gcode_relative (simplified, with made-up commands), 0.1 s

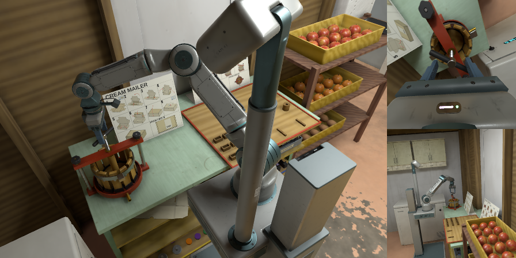R 492 406 285, 0 0 -100, -93 38 0, 68. Base. Camera -379 449 1005, 66 -33 -67, -49 -87 -5

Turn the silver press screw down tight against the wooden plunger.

G91 G1 X-1.6 Y-1.0 Z16.0
